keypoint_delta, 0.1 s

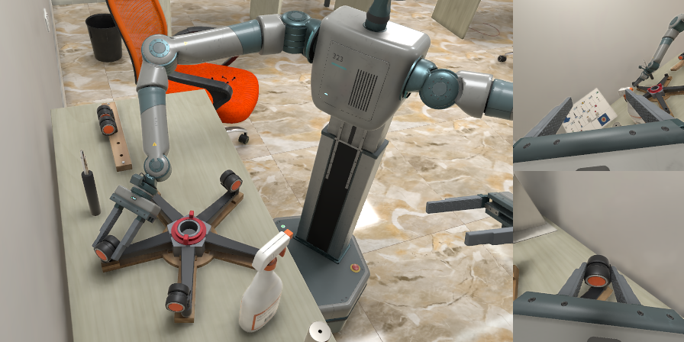R -308 1000 715, -44 51 -74, -86 0 51, 56. L 437 626 558, -99 7 -15, -11 42 90, 128. Base. Camera 1092, 6 68 73, 100 -9 0

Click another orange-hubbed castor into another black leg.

R494493502496510509513510498 L495501495500501500499501500 B500500500
